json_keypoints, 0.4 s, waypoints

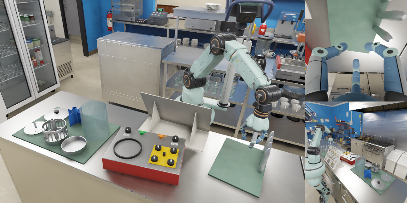R 397 382 197, 0 -1 -100, 47 88 -1, 45, tips 0 -31 147, 27 15 147, -26 15 147. Base. Camera 1302 254 852, -80 -33 -50, -40 91 3
{"arm": {"points": [397.6, 383.3, 317.4, 382.0, 353.5, 197.7, 412.9, 411.1, 197.2], "thumb": [0.0, -30.9, 146.7], "index": [26.6, 15.3, 146.6], "middle": [-26.4, 15.3, 146.8]}, "base": [0.0, 0.0, 0.000]}

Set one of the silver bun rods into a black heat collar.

{"arm": {"points": [373.6, 469.1, 317.7, 357.8, 439.7, 197.8, 388.3, 498.1, 197.5], "thumb": [0.0, -30.9, 146.6], "index": [26.9, 15.6, 146.5], "middle": [-26.5, 15.4, 146.8]}, "base": [-0.2, 0.0, 0.000]}
